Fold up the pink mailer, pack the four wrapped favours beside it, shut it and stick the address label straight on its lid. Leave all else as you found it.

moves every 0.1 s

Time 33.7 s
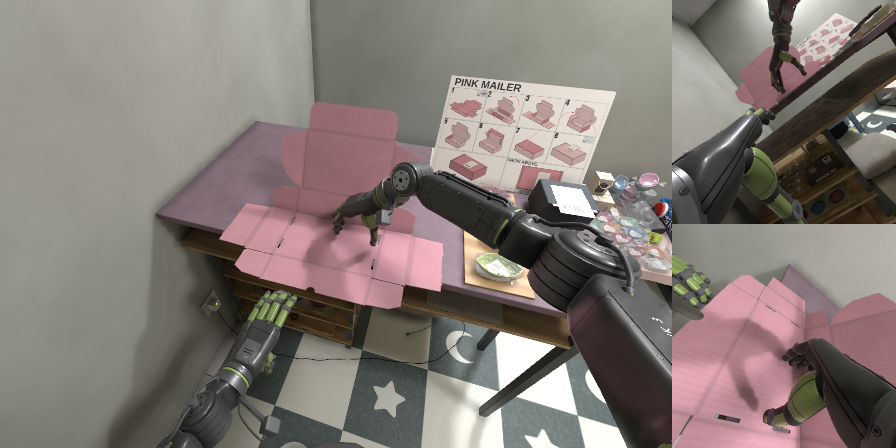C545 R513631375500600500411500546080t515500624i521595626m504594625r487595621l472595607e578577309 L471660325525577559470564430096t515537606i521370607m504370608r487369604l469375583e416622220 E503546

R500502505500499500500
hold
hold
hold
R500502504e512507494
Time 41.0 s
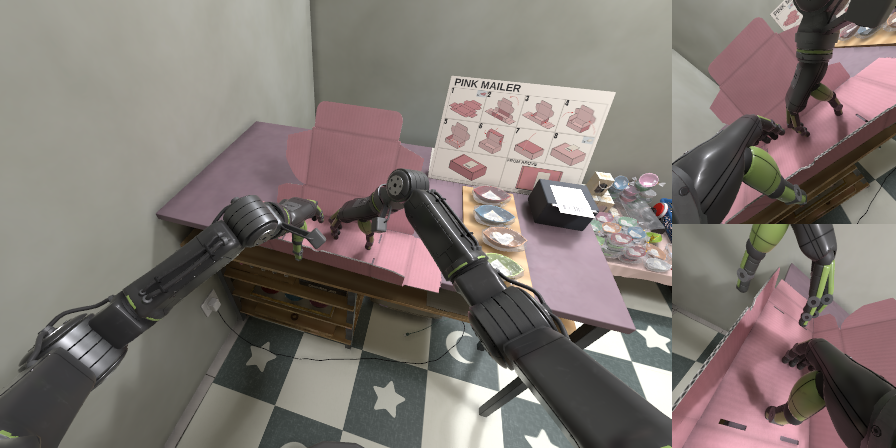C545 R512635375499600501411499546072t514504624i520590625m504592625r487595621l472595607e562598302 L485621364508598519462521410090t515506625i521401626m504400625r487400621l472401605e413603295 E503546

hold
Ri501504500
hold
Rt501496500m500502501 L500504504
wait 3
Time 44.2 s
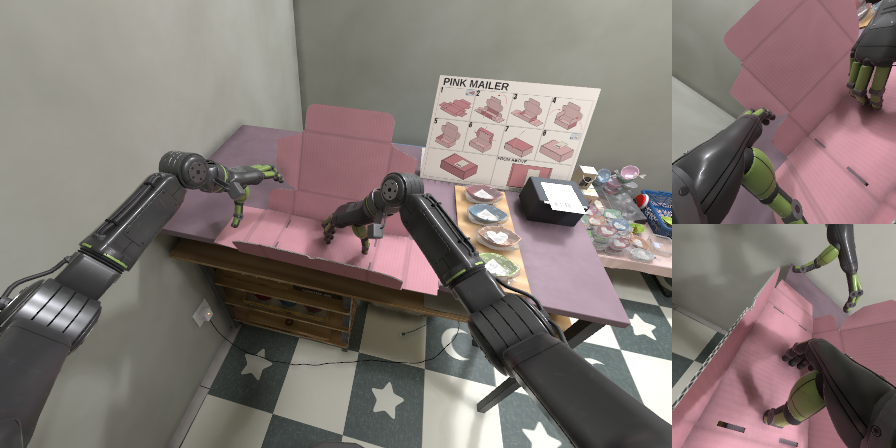C545 R508635370500600502409499541080t515499624i521594625m504593625r487595621l472595607e562600300 L452621393510598514446517417096t515536606i521370607m504370608r487369604l469375584e407591300 E503546

R501503503m500503500 L486518551505504498500
L490516534
L494512514
L497507504
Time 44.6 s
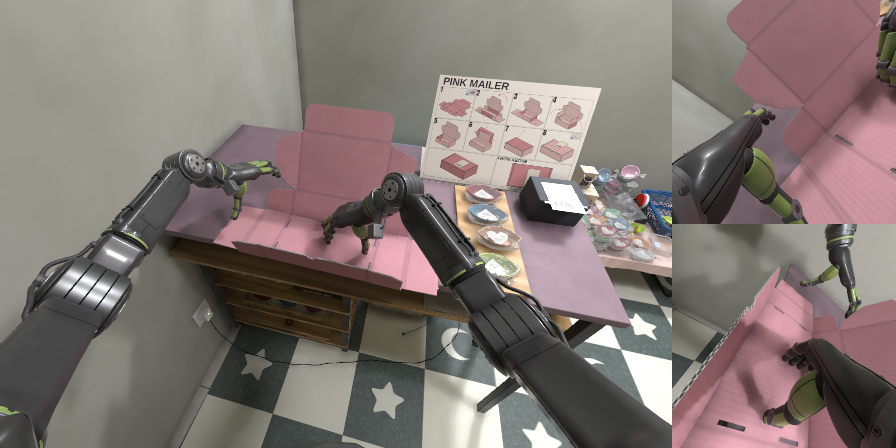C545 R508635370500600502409499541080t515499624i521594625m504595625r487595621l472595607e562600299 L448626403512598517444521420096t515536606i521370607m504370608r487369604l469375583e416588307 E503546

Rm500502501
hold
hold
hold
Rm500500501 L500515502498500501500
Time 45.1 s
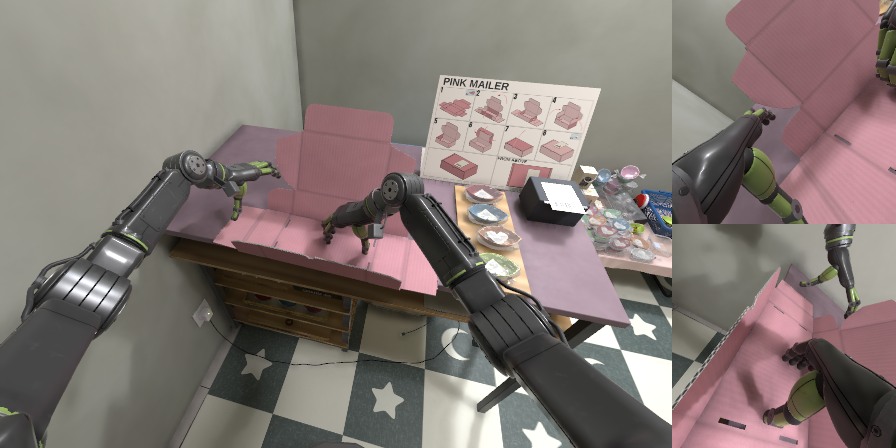C545 R508635370500600502409499541081t515499624i521594625m504596625r487595621l472595607e562600299 L448626403512598517444521420096t515536606i521370607m504370608r487369604l469375583e416588307 E503546

Rm500499500 L499525500496500503500
L498525495495500504500
L498517489496500503500
Rm500499500 L496508480496500502500
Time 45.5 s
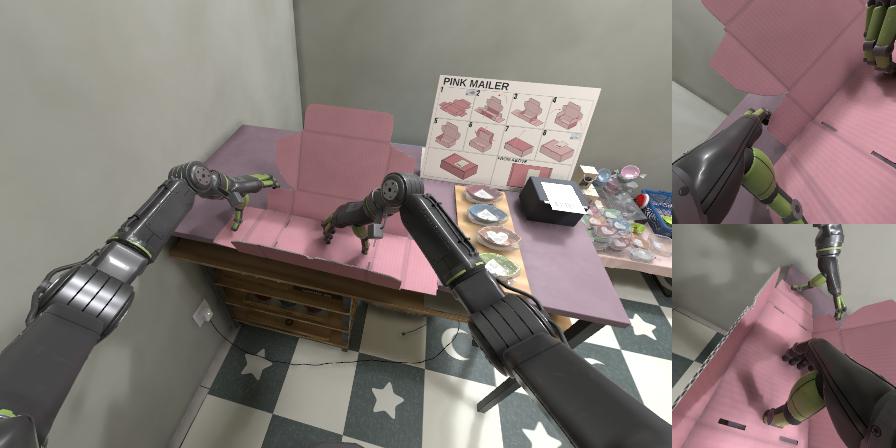C545 R508635370500600502409499541081t515499624i521594625m504595625r487595621l472595607e562600299 L447634399508599512444514419096t515536606i520368605m504370608r487369604l469375583e415591305 E503546

Rm500499500 L495502472496500502500
L495500468496500503500i503504504
L496500468495499503500i503505504
L500498474491496503500i503506505
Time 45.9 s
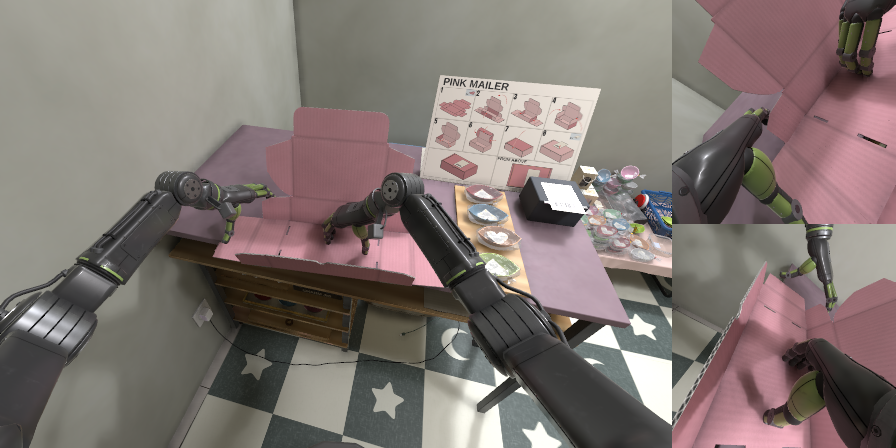C545 R508635370500600502409499541080t515499624i521594625m504593625r487595621l472595607e562600300 L445632385505600508445509417096t515536606i520367605m504370608r487369604l469375583e404594296 E503546

Rm499501501 L505496481487492502500i503506504
L510495488486487499500
L514497493488484495500
Rm499502500 L516501501495486491500
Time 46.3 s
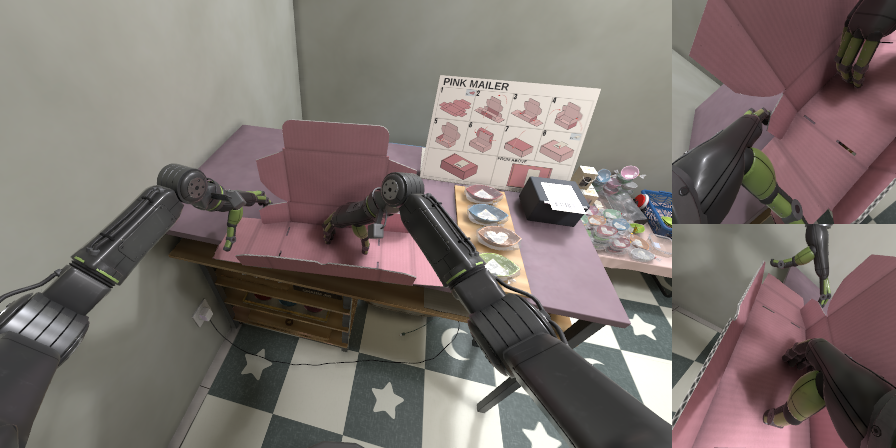C545 R508635370500600502409499541080t515499624i521594625m504593626r487595621l472595607e562600300 L448630378508599491461495408096t515536606i522373608m504370608r487369604l469375583e404593296 E503546

L514505509501489490500i501500500
Rm499502500 L512504517502494492500
Rm499502500 L510502522500498495500i500499500
L506501517i500498499
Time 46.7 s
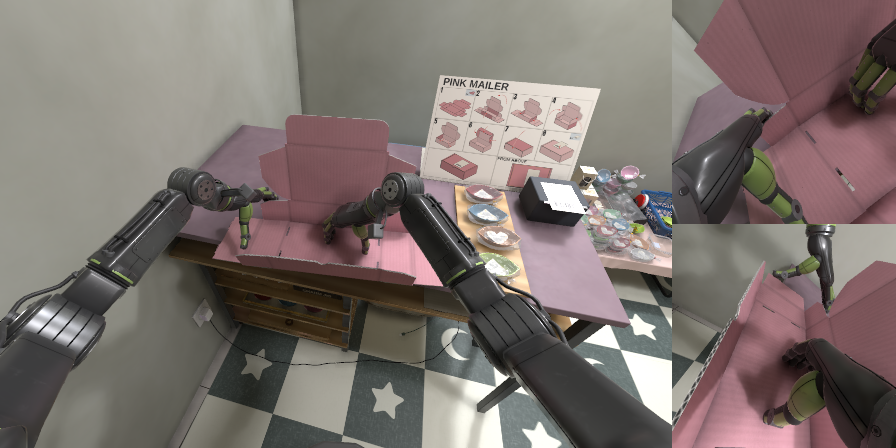C545 R508635370500600502409499541080t515499624i521594625m504594625r487595621l472595607e562600300 L454631383521598493471500404096t515536606i522372608m504370608r487369604l469375583e408595298 E503546

Rm500503500 L503501508500500499500i499498499
Li499499499
hold
hold
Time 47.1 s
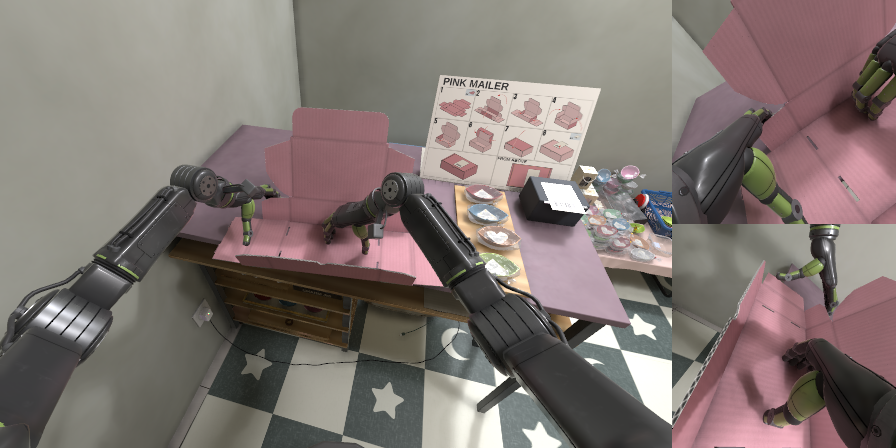C545 R508635370500600502409499541080t515499624i521594625m504595625r487595621l472595607e562600299 L455630384522597493471500404096t515536606i521370607m504370608r487369604l469375583e409595299 E503546

hold
L499502503
hold
Rm500501501
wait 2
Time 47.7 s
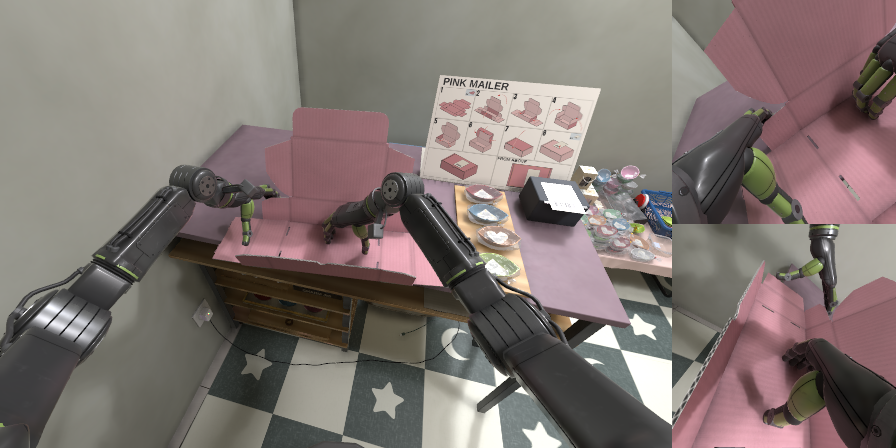C545 R508635370500600502409499541080t515499624i521594625m504594626r487595621l472595607e562600299 L455630384522597493471500404096t515536606i521370607m504370608r487369604l469375583e409595299 E503546

L509501499498492492500t500493507i500512510m500511510r500512510l503509510e486505486
L515501495496486486500t500488510
L506503492498490494500t500489509i500500499m500512510r500512509l502508509
Rm500502500 L493506491500496505500t500491505i500494494m500513508r500512508l501510508
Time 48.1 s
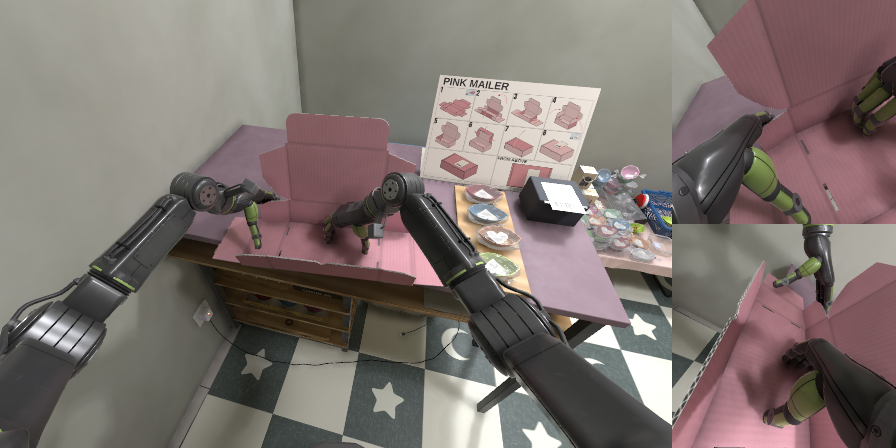C545 R508635370500600502409499541080t515499624i521594625m504594626r487595621l472595607e562600299 L457630381532595495484500401096t515525616i521376612m504382619r487382615l472384594e407597296 E503546

L490507493t500495503i500493494m500514507r500512507l500511509
L495506495500500499500t500496502m500514504r500512505l500511508
L498507495499501494500t500496502m500499499r500512503l500507504
L499506495498501492500t500495503r500510501l500504502
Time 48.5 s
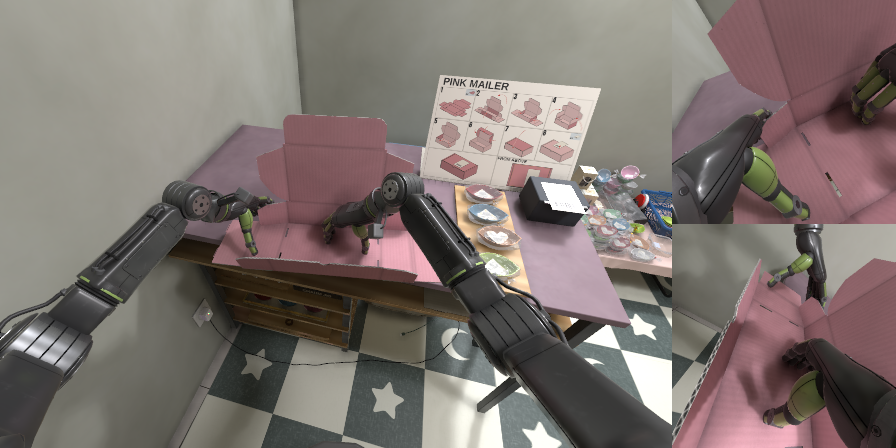C545 R508635370500600502409499541081t515499624i521594625m504595625r487595621l472595607e562600300 L455632377534594494484500401096t515519619i521371608m503390623r487398621l472398604e404598292 E503546

Rm500501500 L501505496498500493500t500493504
L504503498499500494500t500493504r500499500l500503502
Rm500501500 L511503500499500495500t500489503r500498500
Rm499500500 L518503503499500496500t500495502i500503502m500502501r500485496l500489493
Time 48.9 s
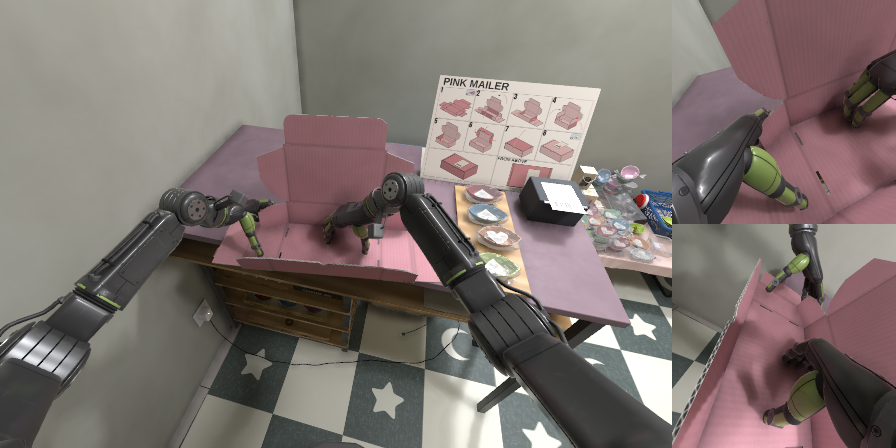C545 R508635370500600502409499541080t515499624i521594625m504595625r487595621l472595607e562600300 L459632375542590493484500401096t515508624i521370607m504388622r487398621l472401605e404600290 E503546

L524502503t500491502i500506504m500504501
L526502501500500499500t500497501i500504503m500503501
Rm500501500 L528502498i500503502r500498499
L529502497
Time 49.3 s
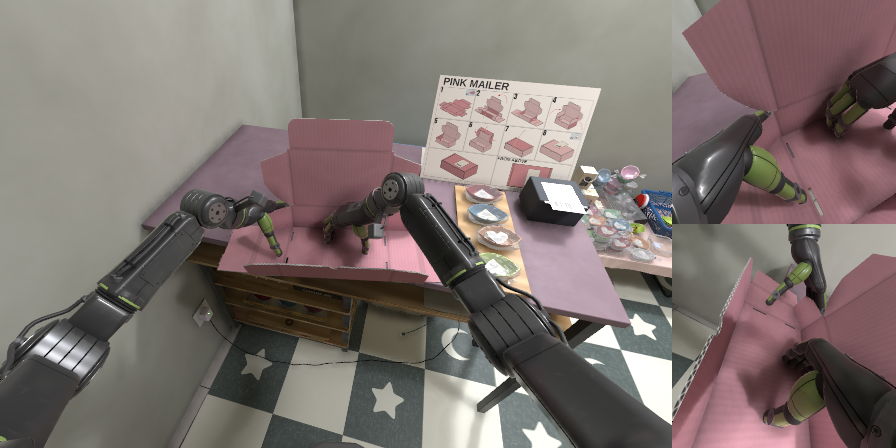C545 R508635370500600502409499541080t515499624i521594625m504594625r487595621l472595607e562600299 L469632375544590493485500401096t515505625i520375610m503390623r487386618l472388597e408602292 E503546

L528502498r500501500
L525502498r500501500l500501500
L516502500
L508502501
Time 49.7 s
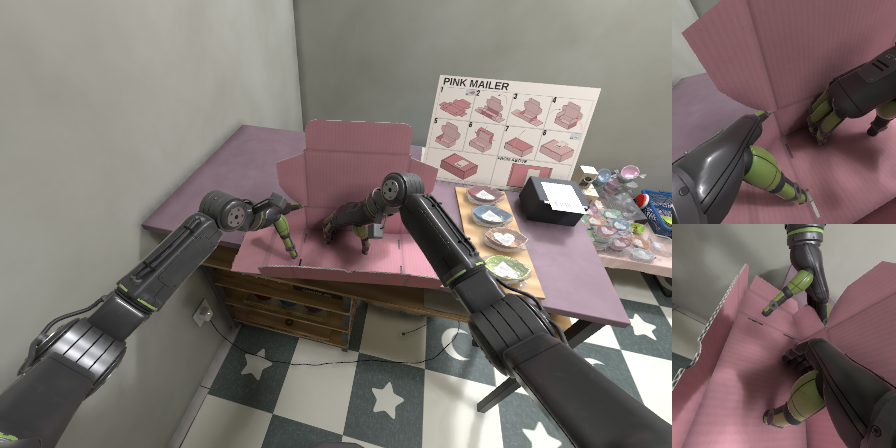C545 R508635370500600502409499541080t515499624i521594625m504594625r487595621l473594607e562600299 L477632373544590493485500401096t515505625i520375611m503390623r487387618l472390597e412604293 E503546

Rl499502499
Rm501502501
hold
Rl499503499
Rm500503501 L502502502
Rl498504498
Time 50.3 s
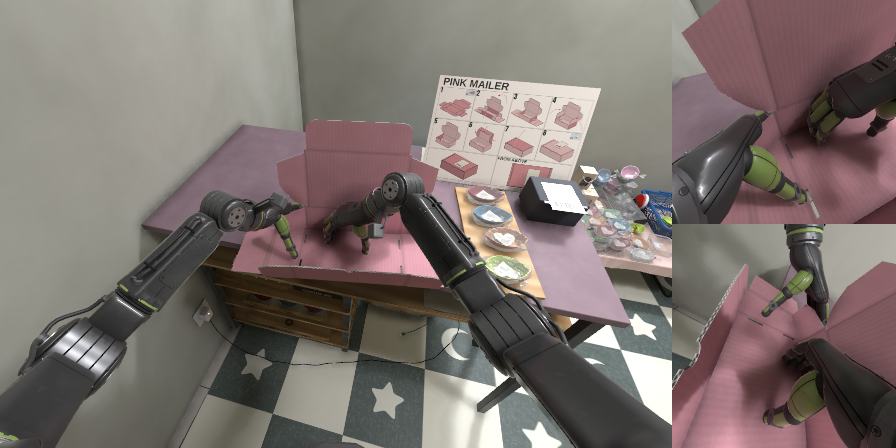C545 R508635370500600502409499541080t515499624i521594625m504594625r487595621l473594607e562600299 L477632373544590493485500401096t515505625i519375610m503390623r487387618l472389597e413604293 E503546

Rm500503500
hold
hold
Rl497504498
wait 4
Rl497505498
hold
